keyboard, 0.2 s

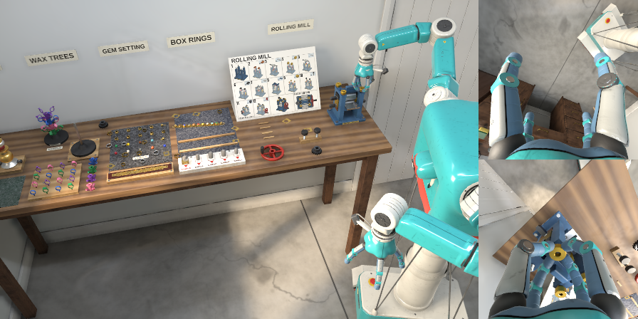R 498 1080 1648, 2 100 0, -96 2 -27, 19, tips 0 -17 121, 16 0 122, 0 16 122, -17 0 122. L 324 1025 692, -1 100 0, 13 0 99, 126, tips 0 73 123, 73 0 123, 0 -73 123, -73 0 123. Base. Camera 1252, -3 67 74, 100 5 0

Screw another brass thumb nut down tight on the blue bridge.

R> d1 r1 w1 q4 x4 thumb 0 -16 8 index 22 2 12 middle 0 22 12 ring -23 2 12
